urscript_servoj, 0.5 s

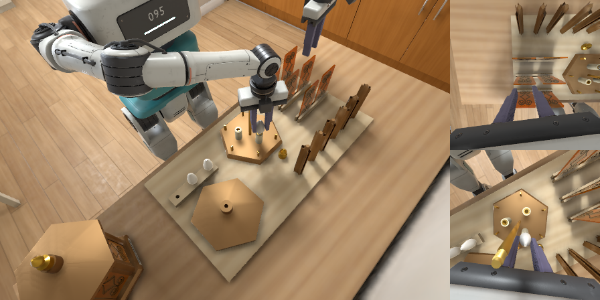R joints 103 -9 -113 71 -69 72 -74, 445 96 125, 0 0 -100, 53 85 0, 31. L joints 109 82 -100 113 96 -98 -138, 373 405 211, 0 0 -100, 18 -98 0, 40. Torso joints 366. Base. Camera 763 -265 781, -43 29 -85, 66 75 -8
servoj([1.7979, -0.1554, -1.9693, 1.2393, -1.1977, 1.2479, -1.2905]) # right
rq_move(194) # right
servoj([1.9066, 1.4269, -1.7398, 1.9806, 1.6819, -1.7045, -2.4044]) # left
rq_move(175) # left
set_torso([0.366])
set_base([0.000, 0.000, 0.0000])

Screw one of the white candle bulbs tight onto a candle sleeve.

servoj([1.8321, -0.1665, -2.0130, 1.2513, -1.1521, 1.2144, -1.0053]) # right
rq_move(174) # right
set_base([0.000, 0.000, 0.0001])
